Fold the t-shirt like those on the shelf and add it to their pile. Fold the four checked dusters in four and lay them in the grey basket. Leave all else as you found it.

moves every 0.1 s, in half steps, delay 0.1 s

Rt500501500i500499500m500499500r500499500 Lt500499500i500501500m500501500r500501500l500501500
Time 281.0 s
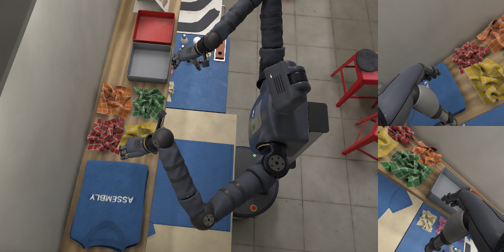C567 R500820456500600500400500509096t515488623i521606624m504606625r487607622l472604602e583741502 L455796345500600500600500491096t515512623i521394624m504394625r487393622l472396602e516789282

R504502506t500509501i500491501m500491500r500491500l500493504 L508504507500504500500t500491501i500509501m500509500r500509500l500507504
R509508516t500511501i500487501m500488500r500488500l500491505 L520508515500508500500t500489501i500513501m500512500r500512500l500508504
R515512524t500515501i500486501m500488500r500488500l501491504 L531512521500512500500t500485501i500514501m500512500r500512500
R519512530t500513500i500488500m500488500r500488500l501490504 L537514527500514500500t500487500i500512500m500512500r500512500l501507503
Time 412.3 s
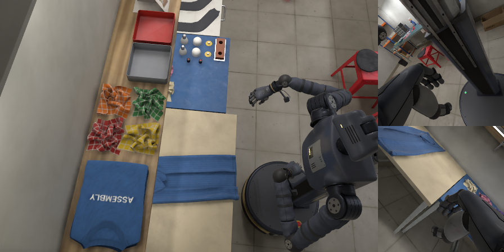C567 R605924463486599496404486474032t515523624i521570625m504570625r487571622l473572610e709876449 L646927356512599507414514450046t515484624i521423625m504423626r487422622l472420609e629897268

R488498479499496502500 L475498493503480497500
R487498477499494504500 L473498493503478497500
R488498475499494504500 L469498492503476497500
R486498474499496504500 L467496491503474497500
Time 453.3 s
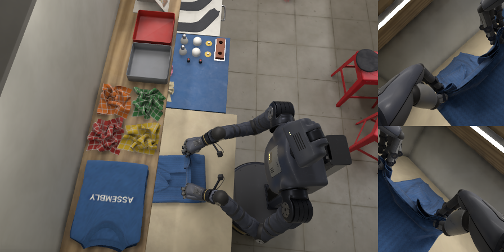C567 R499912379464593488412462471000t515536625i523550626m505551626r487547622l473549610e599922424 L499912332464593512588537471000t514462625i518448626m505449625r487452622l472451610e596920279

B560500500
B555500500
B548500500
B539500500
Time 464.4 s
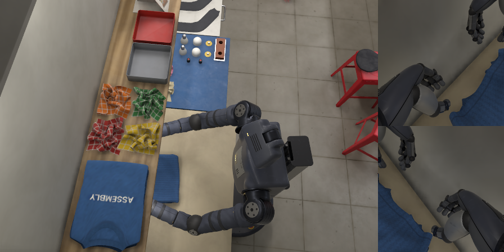C567 R409926379475596491410474465032t515523624i521570625m504570625r487570621l472572609e515899421 L407926333476597511589526462032t515476624i521430625m504430626r487429621l473428609e513893286

R521494531501500498500t500495500i500505500l500505500 L508500503498496499500t500513500i500488500m500487499r500487500l500487500
R528496543501498498500 L511498506499494497500t500521500i500480500m500481500r500481500l500483500
R532496549 L513498506499492497500t500525500i500475500m500475500r500477500l500480497
R534494554501498498500 L515500505499492496500t500524499i500478499m500475500r500479500l500482494
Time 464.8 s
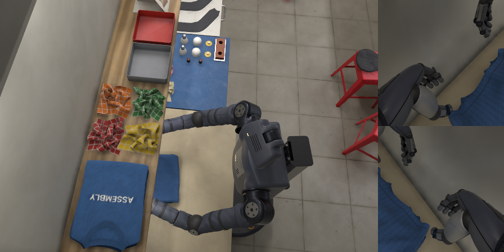C567 R413925386476597491410474464041t515519624i521575625m504575625r487575622l472577609e518901427 L409926333477597509590524465062t515491625i521415626m504415625r487415622l472412609e513894286

R536494557501498498500 L515500505499492496500t500517498l500486493
R539494558501498498500 L517498506499492497500i500492499r500492500
R541494560501498498500 L519498506499490496500r500494500
R541492558501496498500 L520498509498490495500
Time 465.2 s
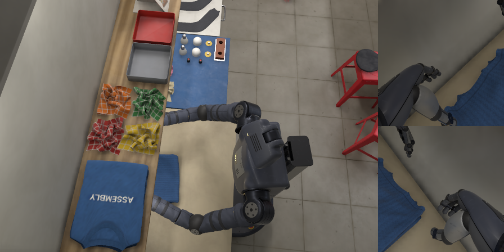C567 R422924398477597491410476463041t515519624i521575625m504575625r487575622l472577609e525903437 L413926334479598507593522471096t515512623i521395624m504394625r487396622l473399604e515896287

R541494558 L520500509498490495500
R541494554501498498500 L524500510499488496500
R540494550501496496500 L529500514499484496500
R541492546501496496500 L536504519498480493500e513514513
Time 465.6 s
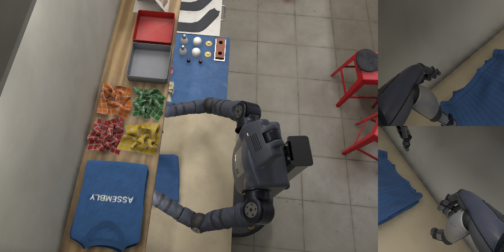C567 R431922411478597491411477461041t515519624i521575625m504575625r487575622l472577609e534902448 L418926336482598504596518480096t515512623i521394624m504394625r487393622l473399604e517899289

R541492546501496496500 L540504524498478493500e508510507
R543494546502496494500 L547504529500476494500e508508507
R546492545502494494500 L551506530500474494500e513512519
R546490543502494494500 L551508530499474491500
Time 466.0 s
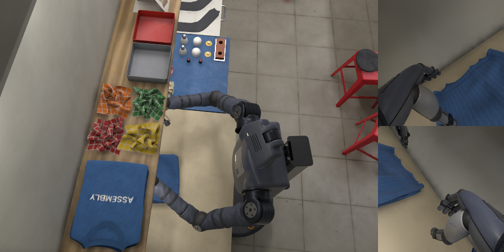C567 R441921421482598492412480458041t515519624i521575625m504575625r487575622l472577609e542900458 L428927342487599501599514497096t515512623i521394624m504394625r487393622l473399604e520902291

R547492541502494494500 L551510530499474491500
R542494538502494494500 L550508532501474492500e512512532
R538494532502496494500 L549510529501474492500e502502518
R531494526501498496500 L542510525500476494500e495496509
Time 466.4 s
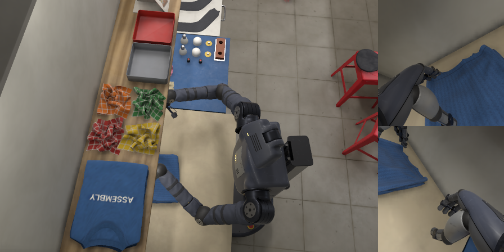C567 R451919430486599492413484454041t515519624i521575625m504575625r487575622l472577609e551895466 L439929348492600499598508517096t515512623i521394624m504394625r487393622l473399604e523905298

R523496520503498497500 L537512523501480496500e496494507
R511498510 L530512519501486496500e498496506
R503498503500498500500 L523512514501490496500e498498506
L514516509501492496500e497498503
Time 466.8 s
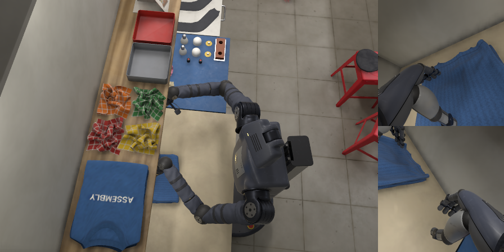C567 R455918433488599494413486452041t515519624i521575625m504575625r487575622l472577609e555892470 L447931353495600499595505531096t515512623i521394624m504394625r487393622l473398604e523904300

L509520505501494498500e496498499
L509524503501496498500e494496494
L508526503501496498500e492494491
L505526504501496498500e497498497
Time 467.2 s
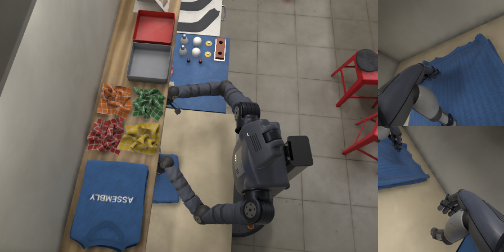C567 R455918433487599493414486452041t515519624i521575625m504575625r487575622l472577609e555893470 L449936354497600499594503535096t515512623i521394624m504394625r487393622l473398604e522904299

L506526502e504504501
L506522502500498500500
L504516501500498500500
L502508501
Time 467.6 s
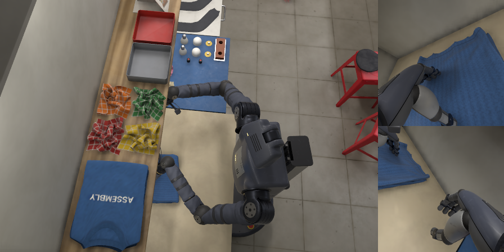C567 R455918433487599493414486452041t515519624i521575625m504575625r487575622l472577609e555893470 L450942355498600499593502537096t515512623i521394624m504394625r487393622l473398604e522904299

L500502500
hold
hold
hold
hold
L500500500
hold
hold
hold
hold
Ll499498499
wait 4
